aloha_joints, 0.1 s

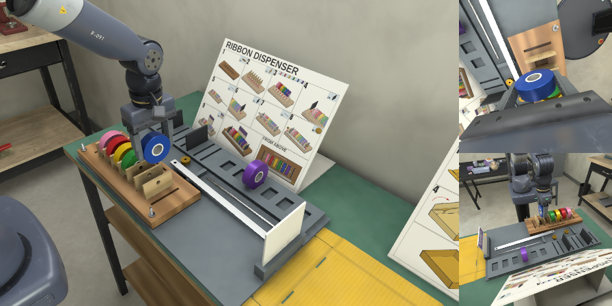R joints -6 30 100 0 51 96, 452 37 145, 0 -1 -100, -100 0 0, 73. Torso joints 539. Base. Camera 121 -549 637, 55 56 -61, 72 -70 1
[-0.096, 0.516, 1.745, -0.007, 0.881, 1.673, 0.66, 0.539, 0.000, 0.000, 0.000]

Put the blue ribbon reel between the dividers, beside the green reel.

[-0.168, 0.531, 1.808, 0.001, 0.806, 1.739, 0.58, 0.539, 0.000, 0.000, 0.000]
